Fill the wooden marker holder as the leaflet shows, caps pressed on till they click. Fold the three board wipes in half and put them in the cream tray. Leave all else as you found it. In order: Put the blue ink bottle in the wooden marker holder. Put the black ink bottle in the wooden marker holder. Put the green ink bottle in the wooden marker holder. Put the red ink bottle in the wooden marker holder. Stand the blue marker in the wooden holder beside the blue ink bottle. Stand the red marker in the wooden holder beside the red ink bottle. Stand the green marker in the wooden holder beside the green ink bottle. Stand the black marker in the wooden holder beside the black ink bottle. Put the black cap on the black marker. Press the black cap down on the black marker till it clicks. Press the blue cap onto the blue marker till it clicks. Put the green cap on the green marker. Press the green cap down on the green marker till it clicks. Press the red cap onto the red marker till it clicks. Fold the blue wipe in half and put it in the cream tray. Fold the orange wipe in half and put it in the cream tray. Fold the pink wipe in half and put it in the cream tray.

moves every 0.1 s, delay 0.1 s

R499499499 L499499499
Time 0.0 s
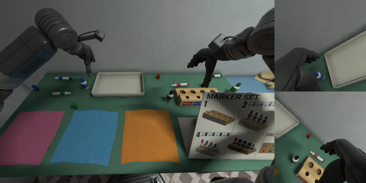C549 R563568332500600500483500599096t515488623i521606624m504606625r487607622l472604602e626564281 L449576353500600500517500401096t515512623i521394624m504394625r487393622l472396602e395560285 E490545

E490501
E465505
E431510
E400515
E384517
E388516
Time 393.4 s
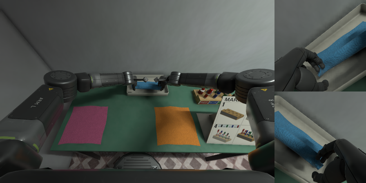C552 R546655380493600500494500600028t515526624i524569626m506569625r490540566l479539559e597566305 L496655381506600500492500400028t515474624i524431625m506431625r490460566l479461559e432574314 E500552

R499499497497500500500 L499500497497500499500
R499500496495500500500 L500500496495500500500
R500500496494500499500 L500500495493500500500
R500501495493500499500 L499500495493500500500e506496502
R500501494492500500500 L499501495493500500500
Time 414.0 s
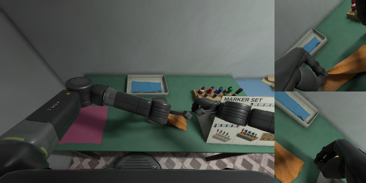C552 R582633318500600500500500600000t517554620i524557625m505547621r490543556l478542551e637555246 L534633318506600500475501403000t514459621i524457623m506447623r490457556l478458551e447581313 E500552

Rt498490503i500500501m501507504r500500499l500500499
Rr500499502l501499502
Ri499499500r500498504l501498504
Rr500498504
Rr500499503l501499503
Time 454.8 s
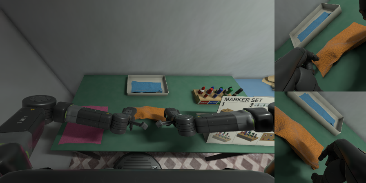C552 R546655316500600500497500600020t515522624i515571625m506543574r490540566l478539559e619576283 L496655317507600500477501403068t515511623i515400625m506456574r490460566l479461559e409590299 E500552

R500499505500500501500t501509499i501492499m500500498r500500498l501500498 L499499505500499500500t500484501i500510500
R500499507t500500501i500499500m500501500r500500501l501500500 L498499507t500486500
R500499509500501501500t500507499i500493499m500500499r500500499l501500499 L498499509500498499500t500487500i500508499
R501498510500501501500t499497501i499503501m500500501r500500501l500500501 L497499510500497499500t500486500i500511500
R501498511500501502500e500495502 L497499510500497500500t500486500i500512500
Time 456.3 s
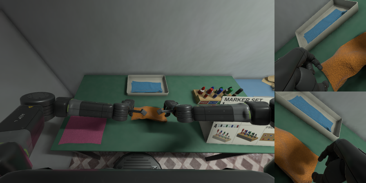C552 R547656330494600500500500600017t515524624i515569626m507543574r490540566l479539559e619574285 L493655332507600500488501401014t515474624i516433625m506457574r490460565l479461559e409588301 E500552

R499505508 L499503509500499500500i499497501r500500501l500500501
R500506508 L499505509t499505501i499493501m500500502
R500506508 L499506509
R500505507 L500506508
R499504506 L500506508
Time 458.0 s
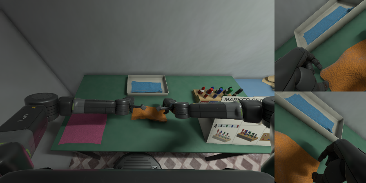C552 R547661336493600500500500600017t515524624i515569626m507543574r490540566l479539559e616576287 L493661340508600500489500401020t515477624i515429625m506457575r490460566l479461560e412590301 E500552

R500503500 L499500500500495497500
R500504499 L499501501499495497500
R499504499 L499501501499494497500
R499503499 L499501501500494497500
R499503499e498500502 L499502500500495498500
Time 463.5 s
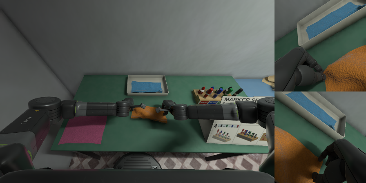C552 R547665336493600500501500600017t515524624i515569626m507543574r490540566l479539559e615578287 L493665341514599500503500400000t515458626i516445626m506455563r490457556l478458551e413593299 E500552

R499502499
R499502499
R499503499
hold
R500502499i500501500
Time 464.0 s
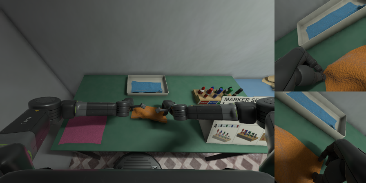C552 R547666337493600500501500600017t514524624i515569625m507543574r490540566l479539559e614579288 L493665341514599500503500400000t515458626i516445626m506455563r490457556l478458551e413593300 E500552

Rt501501500
hold
Rt501501500
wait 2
Rt501504500i500497500
Rt501505500i500496500
Ri500495500
Rt500503500i500494500
R500501499t501501500i501494500
Ri501494500
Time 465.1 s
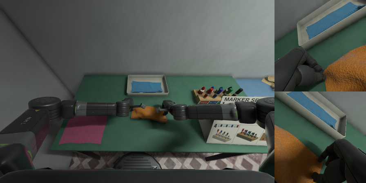C552 R547666337493600500501500600015t514524625i515566626m507543574r490540566l479539559e614579288 L493665341514599500503500400000t515458626i516445626m506455563r490457556l478458551e413593299 E500552

R500502499i501492500
Ri501492499
Ri501491499
Rt500507499i501491498
Rt501515497i502484495m500500498r500501498l500500498
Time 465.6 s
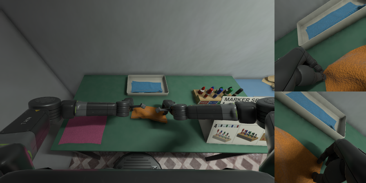C552 R547666337493600501501499600013t515524625i515561627m507543574r490540566l479539559e614579288 L493665341514599500503500400000t515458626i516445626m506455563r490457556l478458551e413593299 E500552

Rt502522494i504478491m500500497r500500497
R500502498t502521494i503481492m500500497l501500497
Rm500500497r500500497
Rt500493502i497510504m500500499r500500499l501500500
Rt500493502i495506504m500500504r500500503l500500503
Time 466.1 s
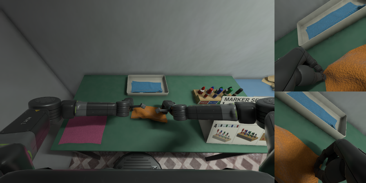C552 R547666336493600500501500600000t515537623i522545622m507543570r490540562l479539556e614579288 L493665341514599500503500400000t515458626i516445626m506455563r490457556l478458551e413593299 E500552

R500501499
R500502498i498499500
R500502498500500500500i500498499
Rt501501500
Rt501509498i501492497m500500498r500500498l500500499
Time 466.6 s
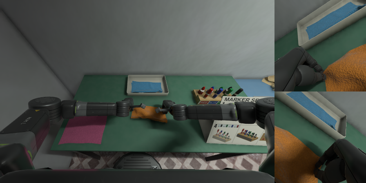C552 R547666337493600501501500600000t515534623i517548624m507543574r490540566l479539559e614579288 L493665341514599500503500400000t515458626i516445626m506455563r490457556l478458551e413593299 E500552

Rt502516495i503486494m500500497r500500497l500500497
Rt502518494i503484493m500500497l501500497
Rm500500497r500500497
Rt500498501i499505502m500500499r500500499
R500499500t501502501i500501500m500500503r500500503l500500503
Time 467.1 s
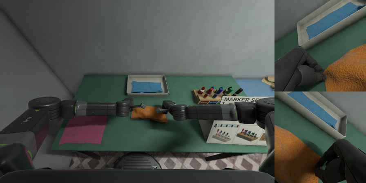C552 R547666337493600500501500600000t514536623i517546624m507543570r490540562l479539556e614579288 L493665341514599500503500400000t515458626i516445626m506455563r490457556l478458551e413593299 E500552

Rt501503501i500501500
Rt500504501
Rt501506500i500499500l500500501
Rt501507500
R500499500t501508499
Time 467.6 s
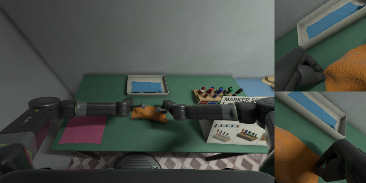C552 R546666337493600500501500600000t514537625i517550625m507543574r490540566l479539560e614579288 L493665341514599500503500400000t515458626i516445626m506455563r490457556l478458551e413593300 E500552

Rt501509499
Rt501509498
Rt502514495i502489496m500500498r500500499l500500499
Rt503521491i504482492m500500497r500500497l500500497
Rt503523490i504479490r500500498l501500498
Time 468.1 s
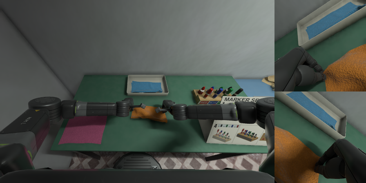C552 R547666337493600500501500600000t514541625i517550625m507543572r490540565l479539559e614579288 L493665341514599500503500400000t515458626i516445626m506455563r490457556l478458551e413593299 E500552

R499500499t502513494i502489495 Lt502484494i503517493m500500502r500500502l500501501
Rt502490500i499513501m500500502r500500501l500500501 L499498499t501503498i501499498m500501507r500502506l501502503
R500499499t502473500i498527501m500500503r500500502l500500502 L498496499t500518499i499485499m500500508r500502505l501502504
R500497499499500500500t502468500i498530500 L497495499t501520498i499482499m500501508r500502507l501502507
R500496499t501470499i499526500r500500502 L496494499t500519499i499483500m500500505
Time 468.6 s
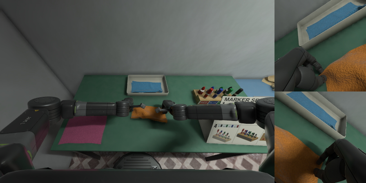C552 R547666337493600500501500600020t515521625i515570626m507543574r491540565l479539559e614579288 L492664341514599500503500400010t515470625i516435625m506456571r490459562l479461555e412593299 E500552

R500495499499500500500t500484499i500516499 L496493499t500508500i499493500m500501503r500500504
R500495499t500498500i500505500 L495492499i500499500r500500502
R500494499499500500500t499504500i500499500 L496493499500501500500t500499500i500502500m500500501l500500501
R499495499 L496493499500502499500t500499500
R499495499 L497493499
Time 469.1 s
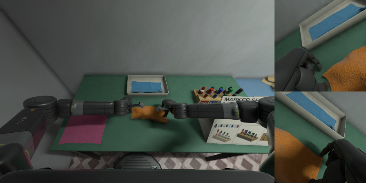C552 R547664336493600498501502600038t515510624i515583625m507543574r491540566l479539559e615577288 L491661341515599500502500400021t515478624i515428625m506457574r490460566l479461560e409591299 E500552

L497492499501502499500
R500497500499500500500 L497492498501502499500
L497492498501503499500
L497493498500503499500
L496493499500502499500
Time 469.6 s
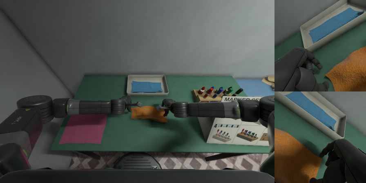C552 R547663337493600497501503600037t515511624i515582625m507543574r491540566l479539559e615576288 L490658340516599500498501400020t515478624i515429625m506456574r490460566l479461560e406589298 E500552

L497494499500502499500
R499499499 L498495499
L499497499
L499498499
hold
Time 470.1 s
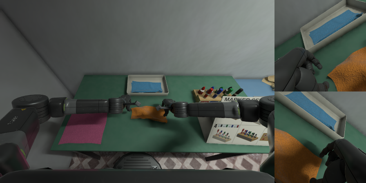C552 R547663337493600497501503600037t515511624i515582625m507543574r491540566l479539559e615576288 L489656340517599500496500400020t515478624i515429625m506456574r490460566l479461560e405588298 E500552

hold
R500500499
hold
R500502500
R499503500
R499504500
R499503500
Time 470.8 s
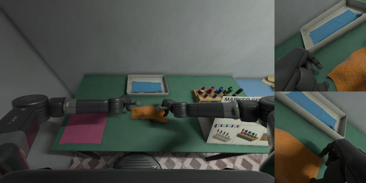C552 R547664337493600497501503600037t515511624i515582625m507543574r491540566l479539559e615577288 L489656340517599500496500400020t515478624i515429625m506456574r490460566l479461560e405588298 E500552

R500502500
R500501499
R500500499
hold
hold
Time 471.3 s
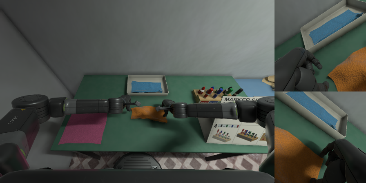C552 R547666337493600497501503600037t515511624i515582625m507543574r491540566l479539559e614578288 L489656340517599500496500400020t515478624i515429625m506456574r490460566l479461560e405588298 E500552

R499500499
R499502499
R499503499
R500503499
R500504499
R500503498
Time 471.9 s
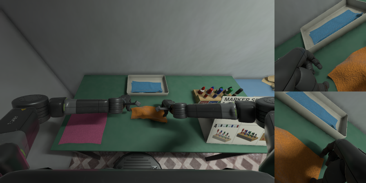C552 R547666338493600498501502600036t515511624i515581625m507543574r491540566l479539559e614579288 L489656340517599500496501400020t515478624i515429625m506456574r490460566l479461560e405588298 E500552

hold
Ri500502500
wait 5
R500502499500500500500
R500503499i500502501
R500503498500500499500i501502501
